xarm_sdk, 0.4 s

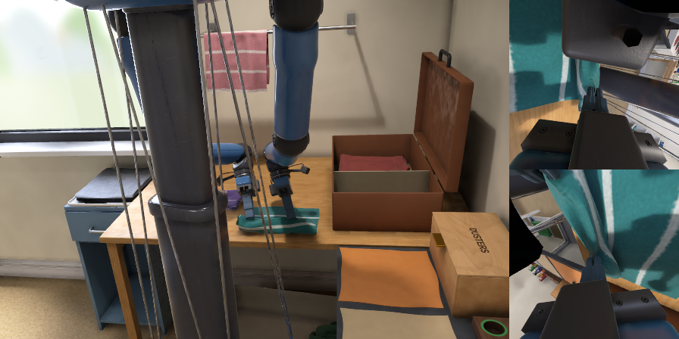R 326 -98 812, -48 -38 -79, 80 18 -57, 2. L 279 29 820, -59 -32 -74, -73 -16 66, 4. Base. Camera -895 -507 1516, 85 37 -38, 37 -93 -8
right.set_servo_cartesian([326.2, -97.6, 811.7, -144.3, 12.6, 111.2])
right.set_gripper_position(20)
left.set_servo_cartesian([279.0, 29.4, 820.4, 138.2, -8.2, -70.5])
left.set_gripper_position(32)
base.move(0.0, 0.0, 0.0)

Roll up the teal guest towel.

right.set_servo_cartesian([318.5, -99.3, 810.5, -143.4, 12.3, 111.4])
right.set_gripper_position(47)
left.set_servo_cartesian([267.1, 26.2, 810.2, 135.0, -7.5, -70.1])
left.set_gripper_position(48)
base.move(0.0, -0.1, 0.0)
